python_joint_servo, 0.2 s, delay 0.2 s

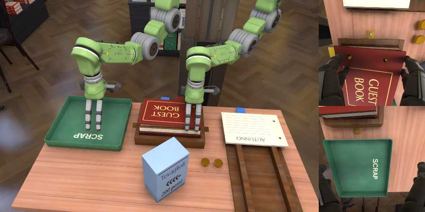R joints 27 5 54 60 105 165 75, 495 -408 983, 0 0 -100, 100 4 0, 126, tips 19 -101 128, 18 102 129, -18 102 129, -18 -102 129. L joints -37 -12 72 48 52 -137 -88, 426 -66 937, 0 0 -100, 100 4 0, 126, tips 18 80 144, 18 -72 146, -18 -65 148, -18 79 144. Torso joints 760. Base. Camera 1090 -114 1609, -71 -9 -69, -12 99 0
right.servo_j([0.472, 0.080, 0.946, 1.044, 1.827, 2.884, 1.312])
right.gripper.move(0.126)
right.move_thumb(0.019, -0.101, 0.128)
right.move_index(0.018, 0.102, 0.129)
right.move_middle(-0.018, 0.102, 0.129)
right.move_ring(-0.018, -0.102, 0.129)
left.servo_j([-0.654, -0.212, 1.264, 0.831, 0.905, -2.398, -1.542])
left.gripper.move(0.126)
left.move_thumb(0.018, 0.080, 0.144)
left.move_index(0.018, -0.072, 0.146)
left.move_middle(-0.018, -0.065, 0.148)
left.move_ring(-0.018, 0.079, 0.144)
torso.move(0.760)
base.move(0.000, 0.000, 0.000)

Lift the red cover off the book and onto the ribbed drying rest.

right.servo_j([0.472, 0.082, 0.944, 1.044, 1.828, 2.884, 1.313])
right.move_thumb(0.019, -0.100, 0.128)
right.move_ring(-0.018, -0.103, 0.128)
left.servo_j([-0.648, -0.206, 1.261, 0.813, 0.922, -2.402, -1.541])
left.move_thumb(0.019, 0.080, 0.143)
left.move_index(0.018, -0.078, 0.143)
left.move_middle(-0.018, -0.078, 0.143)
left.move_ring(-0.018, 0.080, 0.143)
